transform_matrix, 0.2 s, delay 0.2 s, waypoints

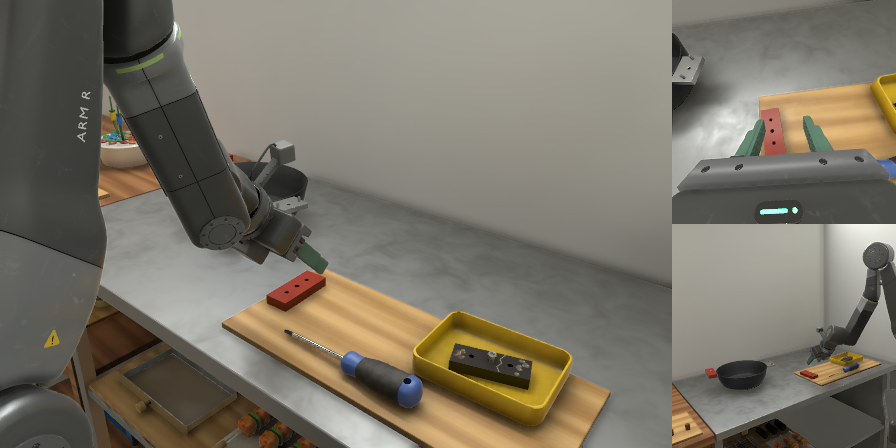R 231 458 947, 46 52 -72, 75 -66 0, 54. Base. Camera 295 -232 1312, -2 91 -41, 100 3 1
matrix: 0.477 0.749 0.461 0.231 0.541 -0.663 0.517 0.458 0.692 0.003 -0.721 0.947; gripper: 0.054
base: 0.000 0.000 0.000

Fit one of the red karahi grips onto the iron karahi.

matrix: 0.429 0.809 0.402 0.211 0.591 -0.588 0.552 0.469 0.683 0.000 -0.730 0.947
